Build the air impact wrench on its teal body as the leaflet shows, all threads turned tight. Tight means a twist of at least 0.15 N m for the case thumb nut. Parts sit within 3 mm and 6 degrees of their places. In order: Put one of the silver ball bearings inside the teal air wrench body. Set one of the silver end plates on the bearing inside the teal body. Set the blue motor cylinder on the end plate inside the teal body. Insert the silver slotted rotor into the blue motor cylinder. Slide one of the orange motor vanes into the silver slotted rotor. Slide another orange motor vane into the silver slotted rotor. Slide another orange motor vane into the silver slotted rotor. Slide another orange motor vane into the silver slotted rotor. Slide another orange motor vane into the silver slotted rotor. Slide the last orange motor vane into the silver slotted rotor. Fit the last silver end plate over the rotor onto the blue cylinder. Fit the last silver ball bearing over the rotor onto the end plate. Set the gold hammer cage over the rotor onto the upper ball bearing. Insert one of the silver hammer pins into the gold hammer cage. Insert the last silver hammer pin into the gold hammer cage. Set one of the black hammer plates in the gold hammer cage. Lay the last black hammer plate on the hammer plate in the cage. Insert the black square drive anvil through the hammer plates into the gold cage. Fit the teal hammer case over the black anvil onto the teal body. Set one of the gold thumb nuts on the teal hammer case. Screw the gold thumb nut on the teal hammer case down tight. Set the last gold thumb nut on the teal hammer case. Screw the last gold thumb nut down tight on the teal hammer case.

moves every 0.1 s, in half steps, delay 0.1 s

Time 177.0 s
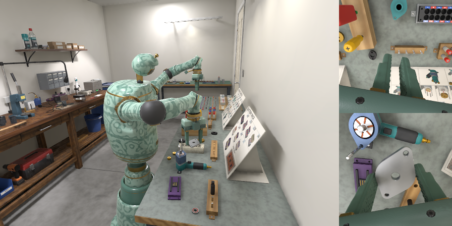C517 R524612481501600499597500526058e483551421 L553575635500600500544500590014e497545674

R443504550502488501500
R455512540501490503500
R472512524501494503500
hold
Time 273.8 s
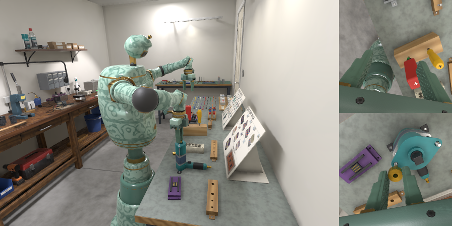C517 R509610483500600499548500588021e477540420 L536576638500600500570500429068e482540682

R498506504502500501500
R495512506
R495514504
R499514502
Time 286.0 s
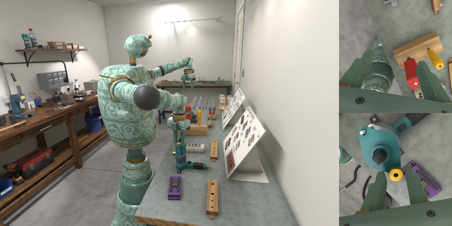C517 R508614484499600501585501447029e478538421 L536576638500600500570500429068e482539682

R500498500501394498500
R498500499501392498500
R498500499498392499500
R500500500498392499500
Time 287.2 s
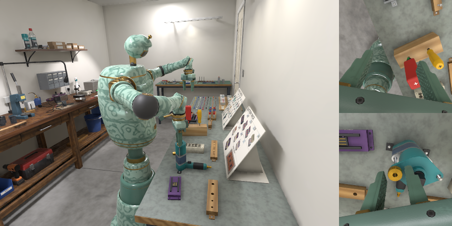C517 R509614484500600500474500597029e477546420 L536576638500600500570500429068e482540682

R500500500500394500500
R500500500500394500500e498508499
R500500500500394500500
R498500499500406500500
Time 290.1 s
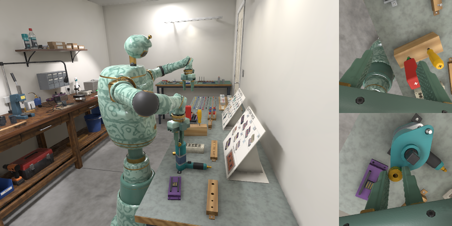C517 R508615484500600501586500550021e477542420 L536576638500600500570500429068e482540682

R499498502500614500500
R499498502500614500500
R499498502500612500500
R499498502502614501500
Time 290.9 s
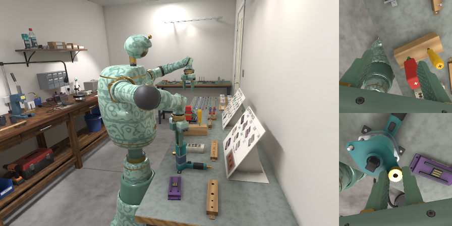C517 R508615484500600500541500409021e479538421 L536576638500600500570500429068e482540682

R499498502500612500500
R499498502502612501500
R499498502502612501500
R499498502500612500500
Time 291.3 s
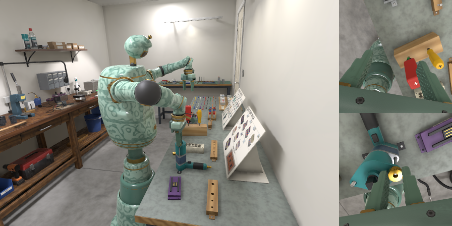C517 R508615484500600500459500409021e480534422 L536576638500600500570500429068e482540682

R499498502500612500500
R499498502500588500510
R499498502500544500508
hold
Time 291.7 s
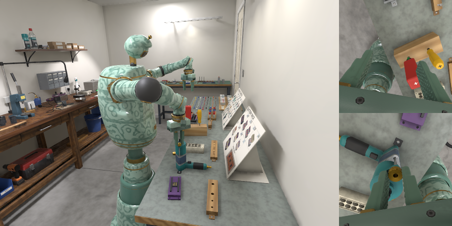C517 R508615484500600500407500463021e480532423 L536576638500600500570500429068e482540682

R499498502
R500498500500492500500
R500496500500476500500
R500496500500450500500
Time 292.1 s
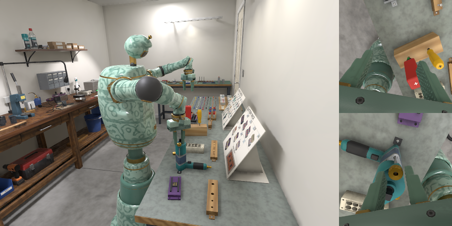C517 R509614484500600500406500465029e480531423 L536576638500600500570500429068e482540682

R498498499500420500500
R498500499500400500500
R500500500501392498500
R500500500500390500500
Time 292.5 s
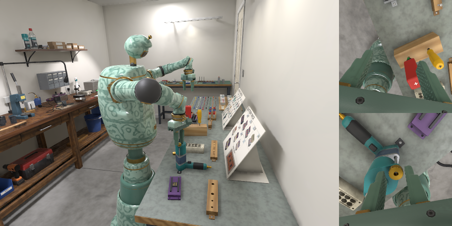C517 R509614484500600500436500423029e480533422 L536576638500600500570500429068e482540682

R500498500500390500500
R498500499500392500500
R498500499500394500500
R498500499500394500500
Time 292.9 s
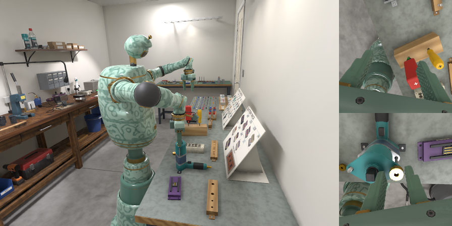C517 R509614484500600501512501401029e479536421 L536576638500600500570500429068e482540682

R500498500500392500500
R500498500500394500500
R500500500501392498500
R500500500501392498500
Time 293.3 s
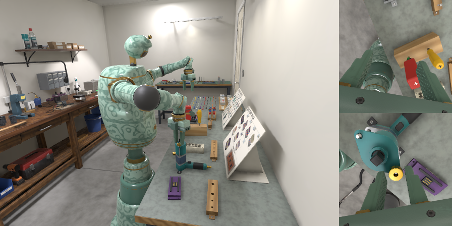C517 R509614484499600501579501438029e478539421 L536576638500600500570500429068e482540682

R498500499498392499500
R498500499498394499500
R500500500500392500500e500502500
R500500500500392500500
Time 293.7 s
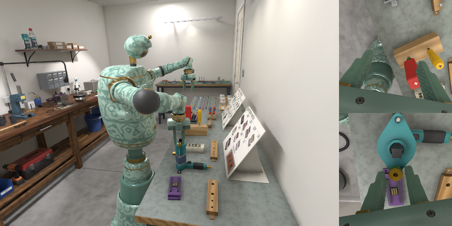C517 R509614484500600500599500513029e478542420 L536576638500600500570500429068e482540682

R500498500500394500500
R498500499500392500500
R498500499500394500500
R500500500500392500500
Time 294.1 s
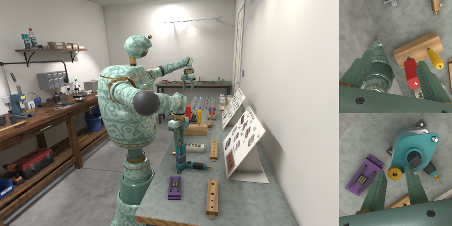C517 R509614484500600500559500580029e477543420 L536576638500600500570500429068e482540682

R500498500500390500500
R500498500501392498500
R498500499500392500500
R498500499500392500500
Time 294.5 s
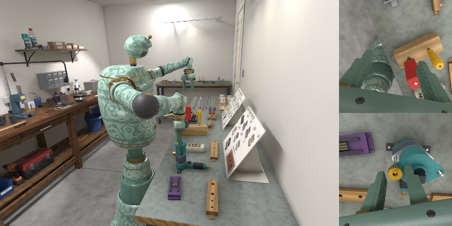C517 R509614484500600501484499599029e477546419 L536576638500600500570500429068e482540682

R500500500500392500500
R500500500500392500500
R500500500500392500500
R498500499500408500500
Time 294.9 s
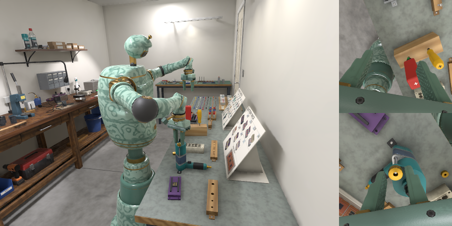C517 R509614484500600500418500558029e476549419 L536576638500600500570500429068e482540682

R498502499500436500500
R499502502500464500500
R500502500500486500500
hold
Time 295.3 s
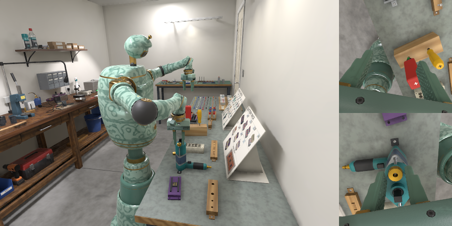C517 R508614484500600500401500510029e476551419 L536576638500600500570500429068e482540682

hold
hold
R500498500500500500471
hold
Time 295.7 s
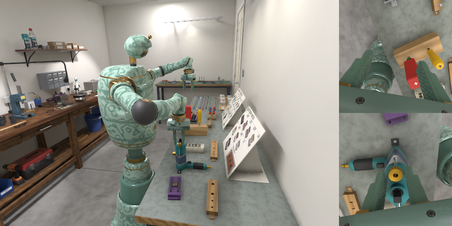C517 R508615484500600500400500509025e475551419 L536576638500600500570500429068e482540682

hold
hold
R500498500500526500500e504488502
R500498500500570500500
R500498500500600500500
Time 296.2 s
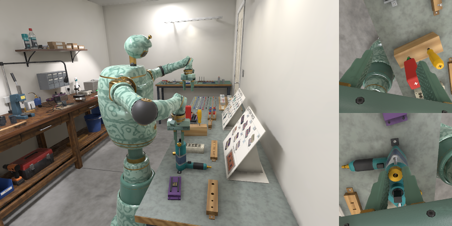C517 R508615484500600500401500516021e476550419 L536576638500600500570500429068e482540682

R500498500500610500500
R500498500500614500500
R500498500500614500500
R500498500500612500500
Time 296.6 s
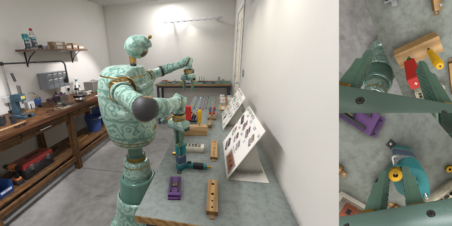C517 R508615484500600500442499581021e476548419 L536576638500600500570500429068e482540682

R500498500500614500500
R500498500500612500500
R500498500500614500500
R500498500500614500500e504484502
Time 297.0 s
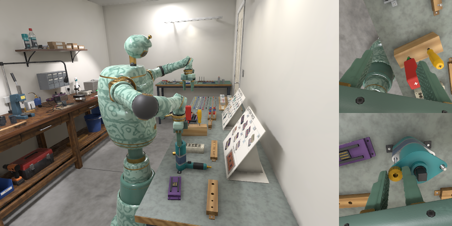C517 R508615484500600501520499598021e477546420 L536576638500600500570500429068e482540682

R500498500500612500500
R499498502500614500500
R499498502500614500500
R499498502500612500500
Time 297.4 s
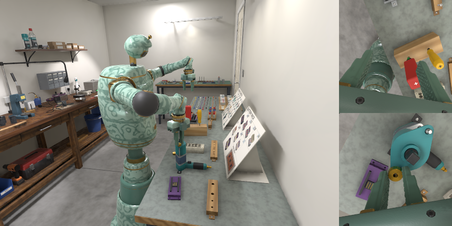C517 R508615484500600501587500550021e477543420 L536576638500600500570500429068e482540682

R499498502500612500500
R499498502500614500500
R499498502500612500500e506482505
R499498502500614500500
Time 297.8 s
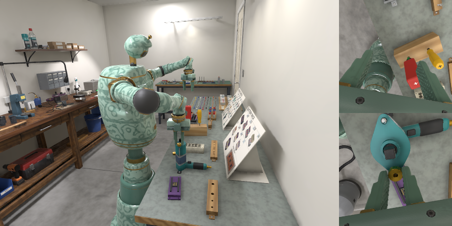C517 R508615484500600500595500469021e478541420 L536576638500600500570500429068e482540682

R499498502500614500500
R499498502500614500500
R499498502500612500500
R499498502502612501500
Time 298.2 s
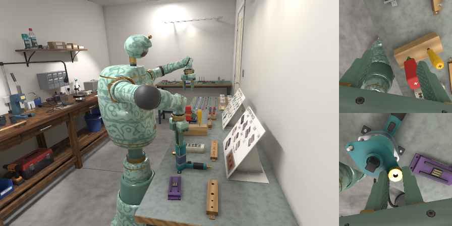C517 R508615484500600500541500409021e479538421 L536576638500600500570500429068e482540682

R499498502500614500500
R499498502500612500500
R499498502500614500500
R499498502501614498500
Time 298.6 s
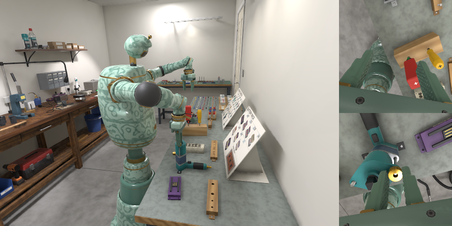C517 R508615484500600500460500409021e479535422 L536576638500600500570500429068e482540682

R499496502501616498500
R499496502502588501510
R499496502502542501508
R499498502
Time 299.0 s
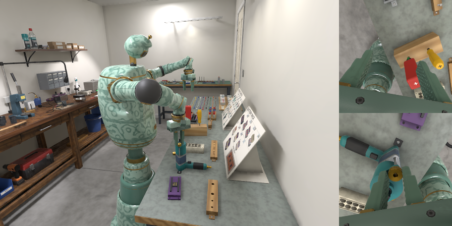C517 R508615484500600500407500463032e480533422 L536576638500600500570500429068e482540682

hold
R500500500500492500500
R500496500500478500500
R500496500500450500500
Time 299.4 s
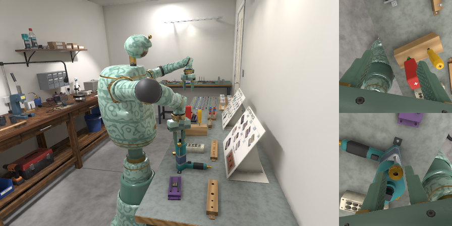C517 R509615484500600501406500465029e480533422 L536576638500600500570500429068e482540682

R498498499500418500500
R498500499500400500500e499506497
R500498500501394498500
R500498500501392498500
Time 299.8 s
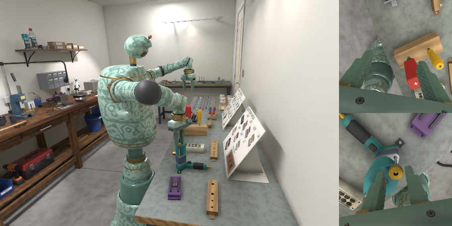C517 R508614484499600501437500423029e479534422 L536576638500600500570500429068e482540682

R498500499500392500500
R498500499498392499500
R500500500498392499500
R500500500500392500500
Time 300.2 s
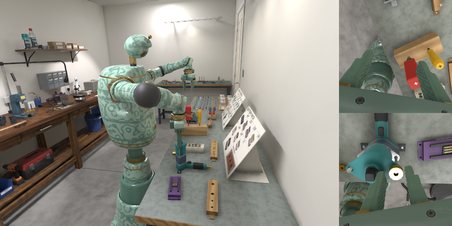C517 R508614484500600501511501401029e479536421 L536576638500600500570500429068e482540682

R500500500500390500500
R500498500500392500500
R498498499500392500500
R498500499500394500500
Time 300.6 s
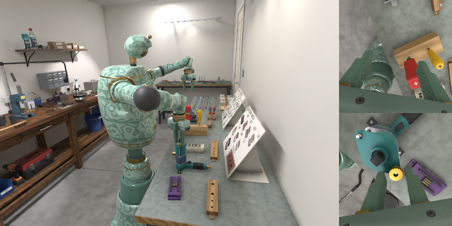C517 R509614484500600501580501439029e478539420 L536576638500600500570500429068e482540682

R500500500500392500500
R500500500500394500500
R498500499500392500500
R500500500501394498500e496506498
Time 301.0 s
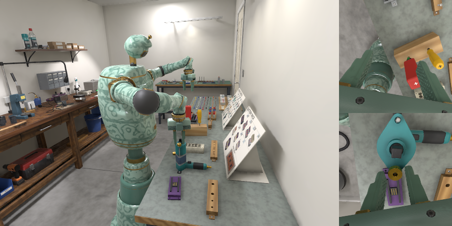C517 R509614484499600501599501514029e478542420 L536576638500600500570500429068e482540682

R500500500501392498500
R500498500500392500500
R498498499500392500500
R498500499500392500500
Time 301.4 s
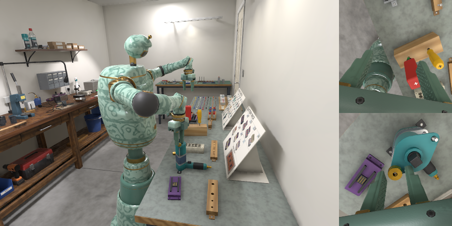C517 R509614484500600501560500580029e477544420 L536576638500600500570500429068e482540682

R500500500501392498500
R500500500500390500500
R500500500498390499500
R500500500500392500500
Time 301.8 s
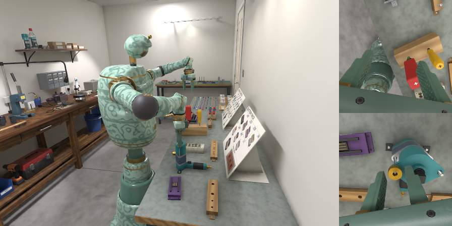C517 R509614484500600501484499599029e476547419 L536576638500600500570500429068e482540682

R498500499500392500500
R498498499500394500500
R498498499500392500500e498504499
R500500500500410500500
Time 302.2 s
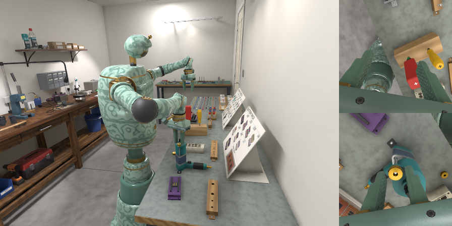C517 R508614484500600500418500557029e476549419 L536576638500600500570500429068e482540682

R500500500500436500500
R500502500500464500500
R497508501502486501500
R497510501
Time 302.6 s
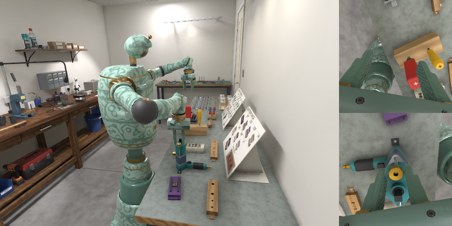C517 R509614484500600500400500510029e476550419 L536576638500600500570500429068e482540682

R500504500500500500500
hold
hold
hold
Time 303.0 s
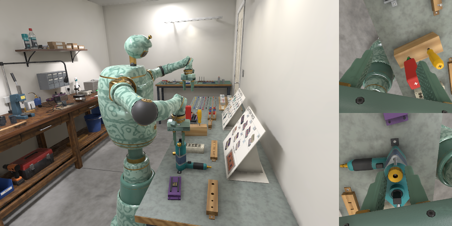C517 R508615484500600501400500508029e476551419 L536576638500600500570500429068e482540682

R500500500500500500471
hold
hold
hold
R500500500500526500500
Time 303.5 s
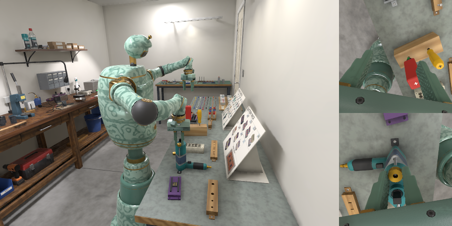C517 R508615484500600501400500508021e476551419 L536576638500600500570500429068e482540682

R500500500500570500500
R500500500500602500500
R500500500500612500500
R500500500500614500500
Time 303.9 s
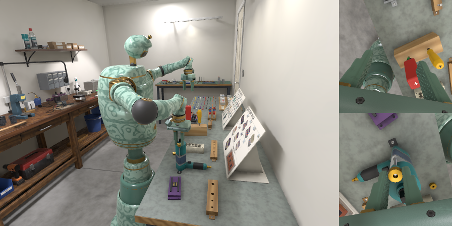C517 R508615484500600501413499550021e476550419 L536576638500600500570500429068e482540682

R500500500500612500500
R500500500500612500500
R500500500500614500500e504484502
R500500500500614500500
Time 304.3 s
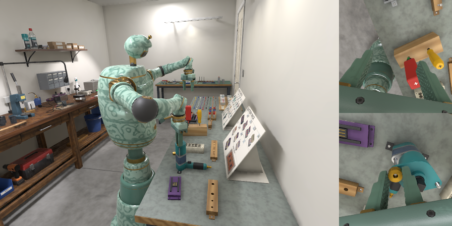C517 R509616484500600501479499598021e476548419 L536576638500600500570500429068e482540682

R499500502500614500500
R499498502500614500500
R499498502500612500500
R499498502500612500500
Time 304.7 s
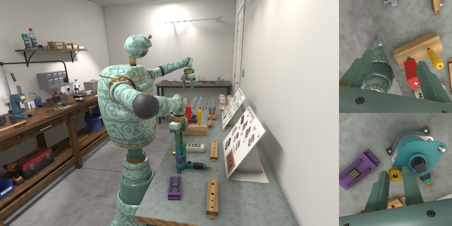C517 R509616484500600501559499581021e477545420 L536576638500600500570500429068e482540682

R499498502500612500500
R499498502500614500500
R499498502500612500500e505484503
R499498502500614500500
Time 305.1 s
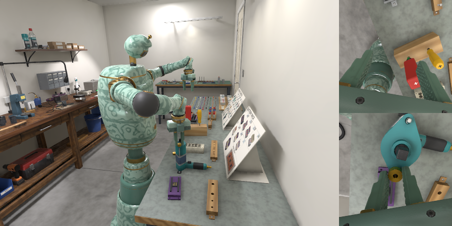C517 R508616484500600500599500511021e477543420 L536576638500600500570500429068e482540682

R499498502500614500500
R499498502502614501500
R499498502502614501500
R499498502500614500500
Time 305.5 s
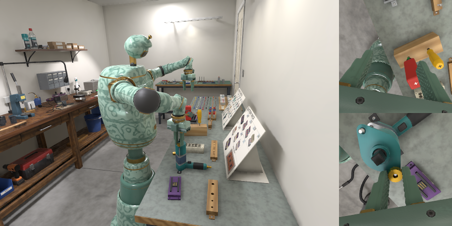C517 R508616484500600500575500434021e478540420 L536576638500600500570500429068e482540682

R501498503500612500500
R501498503500614500500
R499498502500616500500
R499498502502614501500e503482504
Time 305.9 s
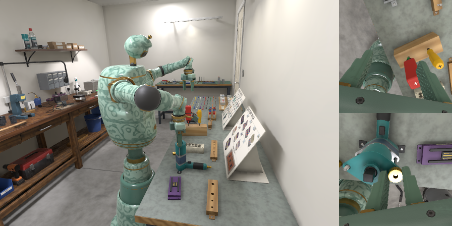C517 R509616484500600500501500400022e479538421 L536576638500600500570500429068e482540682

R498498504503614499500
R498498504500614500500
R499498502500614500500
R502498501500590500500
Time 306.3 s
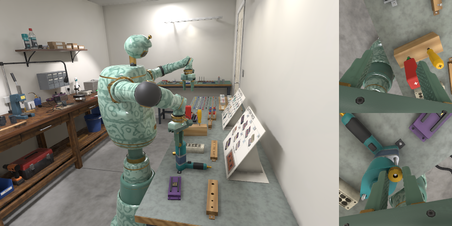C517 R508616484500600500426500432022e480535422 L536576638500600500570500429068e482540682

R502498501500546500500
hold
R500498500501502498500
hold
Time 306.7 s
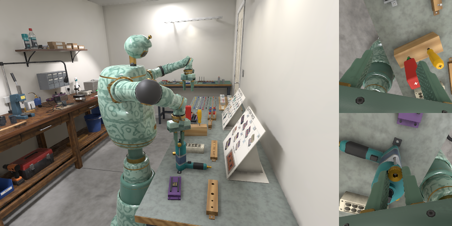C517 R508616484499600500406499467021e480534422 L536576638500600500570500429068e482540682

hold
R500498500500500500510
R500498500500500500508
hold
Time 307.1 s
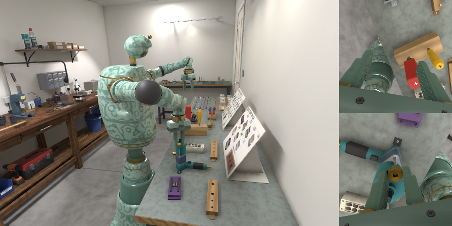C517 R508615484500600501405500467032e480534422 L536576638500600500570500429068e482540682

R500500500
R500494500500492500500
R499484502500476500500
R497482501500450500500
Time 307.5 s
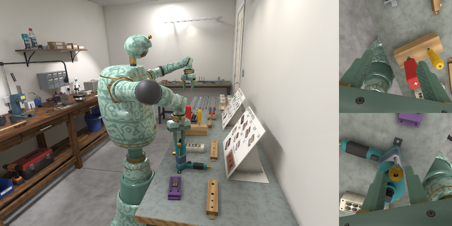C517 R509615484500600501406500465029e480534422 L536576638500600500570500429068e482540682

R498490499500416500500
R500496500500394500471
R500500500500388500500
R498504499500414500500
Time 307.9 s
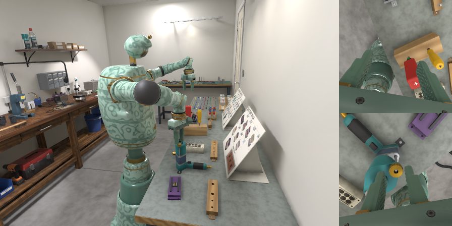C517 R509613484500600501439500421028e479534421 L536576638500600500570500429068e482540682

R498508499500456500500
R500512500
R500514500
R500514500500510500500
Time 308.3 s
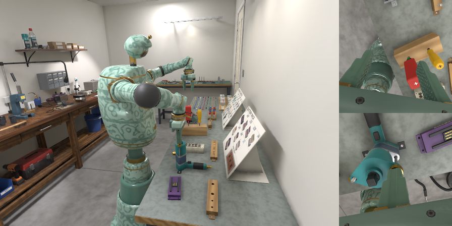C517 R508614484499600501475501403000e479537421 L536576638500600500570500429068e482540682

R500520500500524500500
R500524500500552500500
R500524500500586500500
R498524499502610501500
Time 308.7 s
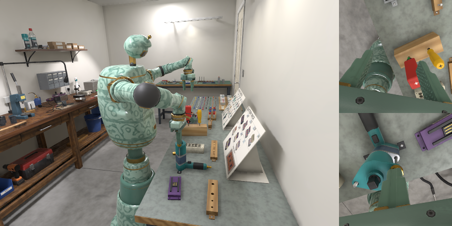C517 R509614484500600500458500409000e479536421 L536576638500600500570500429068e482540682

R498524499502616501500
R499524502502594501500
R501524503500550500500
hold
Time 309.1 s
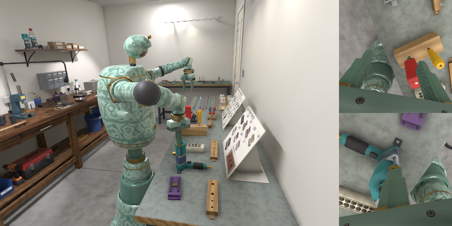C517 R508614484500600500408500461000e479534421 L536576638500600500570500429068e482540682

hold
R503510504
R503496504500504500529
R503482504
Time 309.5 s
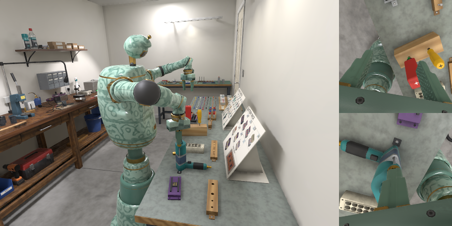C517 R508614484500600500406500466000e479534422 L536576638500600500570500429068e482540682

R501468503
R497464501
R498468499
R501482498502500501500
